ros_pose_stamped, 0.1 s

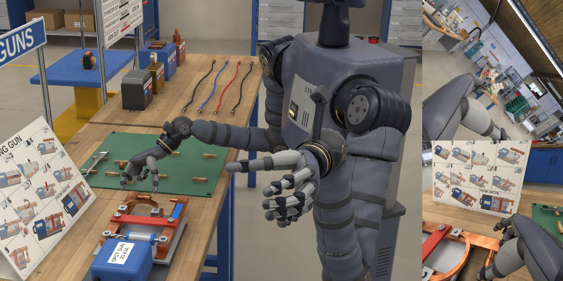R 468 -321 69, 30 54 -79, 87 -49 0, 58, tips 15 -3 125, 15 97 126, 7 43 74, -10 40 66, -22 39 59. L 461 489 501, 100 7 4, 8 -99 -11, 96, tips 15 12 123, 21 -106 124, 4 -106 125, -13 -107 122, -28 -104 102. Base. Camera 737 1124 872, -30 -86 -41, -95 33 -1
right_pose: {position: {x: 0.4682, y: -0.3214, z: 0.0693}, orientation: {x: -0.816, y: -0.476, z: -0.281, w: 0.165}}
right_gripper: {position: 0.0580}
right_thumb: {thumb_x: 0.0148, thumb_y: -0.0031, thumb_z: 0.1248}
right_index: {index_x: 0.0152, index_y: 0.0966, index_z: 0.1258}
right_middle: {middle_x: 0.0066, middle_y: 0.0433, middle_z: 0.0744}
right_ring: {ring_x: -0.0099, ring_y: 0.0401, ring_z: 0.0659}
right_little: {little_x: -0.0216, little_y: 0.0393, little_z: 0.0592}
left_pose: {position: {x: 0.4613, y: 0.4888, z: 0.5010}, orientation: {x: -0.694, y: 0.011, z: -0.717, w: 0.066}}
left_gripper: {position: 0.0960}
left_thumb: {thumb_x: 0.0150, thumb_y: 0.0120, thumb_z: 0.1231}
left_index: {index_x: 0.0211, index_y: -0.1056, index_z: 0.1242}
left_middle: {middle_x: 0.0040, middle_y: -0.1062, middle_z: 0.1253}
left_ring: {ring_x: -0.0126, ring_y: -0.1069, ring_z: 0.1215}
left_little: {little_x: -0.0282, little_y: -0.1044, little_z: 0.1022}
base: {forward: 0.0000, left: 0.0000, turn_left: 0.000}

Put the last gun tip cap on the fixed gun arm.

right_pose: {position: {x: 0.4861, y: -0.3306, z: 0.0905}, orientation: {x: -0.816, y: -0.477, z: -0.281, w: 0.165}}
right_gripper: {position: 0.0578}
right_thumb: {thumb_x: 0.0149, thumb_y: -0.0039, thumb_z: 0.1247}
right_index: {index_x: 0.0151, index_y: 0.0966, index_z: 0.1258}
right_middle: {middle_x: 0.0067, middle_y: 0.0434, middle_z: 0.0736}
right_ring: {ring_x: -0.0099, ring_y: 0.0401, ring_z: 0.0661}
right_little: {little_x: -0.0214, little_y: 0.0391, little_z: 0.0597}
left_pose: {position: {x: 0.4618, y: 0.4888, z: 0.5008}, orientation: {x: -0.694, y: 0.011, z: -0.717, w: 0.066}}
base: {forward: 0.0000, left: -0.0001, turn_left: 0.000}
